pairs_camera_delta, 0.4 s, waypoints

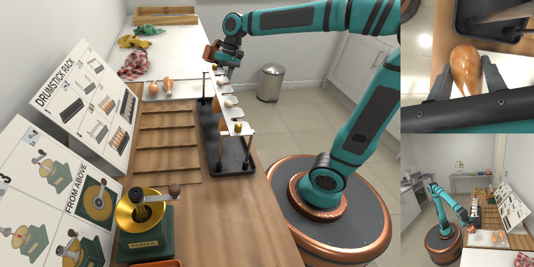R 93 -218 968, -20 87 44, -82 9 -56, 44. Camera 1394, 1 -76 -65

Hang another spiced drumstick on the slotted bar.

position x=+87 y=+14 z=-21 rotation rx=+14.7 ry=-23.1 rz=+4.6 grip=-7
